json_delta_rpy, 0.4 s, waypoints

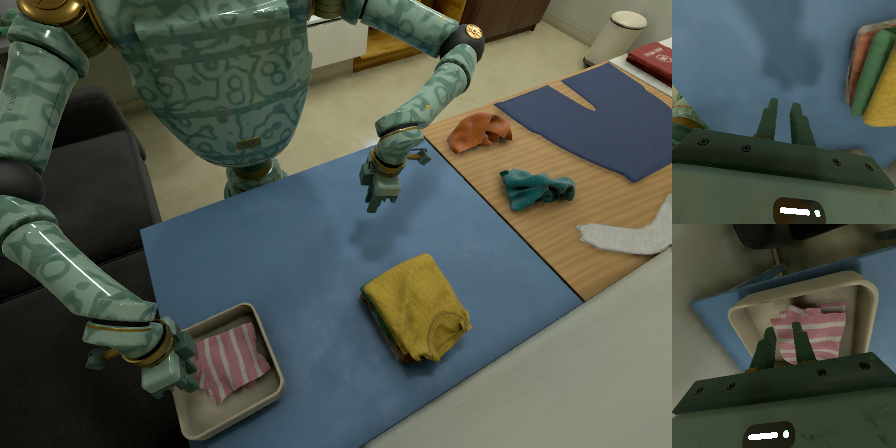R 606 -231 84, 24 9 -97, -97 -7 -25, 24. L 393 223 142, -4 -13 -99, 96 -27 0, 19. Base. Camera 795 -32 746, -52 22 -83, 36 93 2

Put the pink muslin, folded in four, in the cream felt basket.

{"right": {"position": {"x": 0.8, "y": -5.5, "z": -37.7}, "rotation": {"roll": -2.8, "pitch": 11.6, "yaw": 0.2}}}
